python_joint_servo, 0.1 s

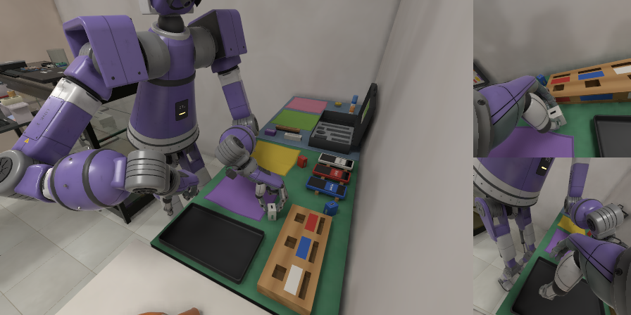R joints 25 54 -18 124 92 -92 -58, 260 -192 917, -17 -4 -99, -25 97 1, 64, tips 15 8 124, 24 86 126, 6 87 125, -10 41 66. L joints 36 9 -56 107 -27 -102 94, 426 18 845, 23 -7 -97, -74 -67 -12, 20, tips 15 -27 124, 23 -62 125, 6 -62 125, -10 -40 66. Torso joints 482. Base. Camera 678 -409 1351, -57 61 -55, 74 67 -2
right.servo_j([0.444, 0.950, -0.322, 2.166, 1.610, -1.602, -1.016])
right.gripper.move(0.064)
right.move_thumb(0.015, 0.008, 0.124)
right.move_index(0.024, 0.086, 0.126)
right.move_middle(0.006, 0.087, 0.125)
right.move_ring(-0.010, 0.041, 0.066)
left.servo_j([0.627, 0.153, -0.986, 1.862, -0.475, -1.783, 1.637])
left.gripper.move(0.020)
left.move_thumb(0.015, -0.027, 0.124)
left.move_index(0.023, -0.062, 0.125)
left.move_middle(0.006, -0.062, 0.125)
left.move_ring(-0.010, -0.040, 0.066)
torso.move(0.482)
base.move(0.000, 0.000, 0.000)

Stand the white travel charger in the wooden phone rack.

left.servo_j([0.637, 0.168, -0.982, 1.909, -0.454, -1.760, 1.605])
left.gripper.move(0.004)
left.move_thumb(0.018, -0.055, 0.114)
left.move_index(0.021, -0.049, 0.120)
left.move_middle(0.005, -0.051, 0.120)
left.move_ring(-0.010, -0.040, 0.063)
